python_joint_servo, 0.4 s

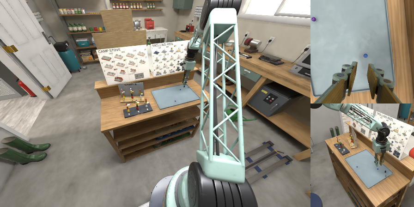R joints 29 51 76 1 54 -102, 850 -442 966, -1 1 -100, 96 -29 -1, 28. Torso joints 150. Camera 57 182 1582, 67 -25 -70, -34 -94 0
arm.servo_j([0.497, 0.893, 1.322, 0.010, 0.944, -1.782])
arm.gripper.move(0.028)
torso.move(0.150)

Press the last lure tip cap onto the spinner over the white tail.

arm.servo_j([0.550, 0.991, 1.175, -0.005, 0.976, -2.005])
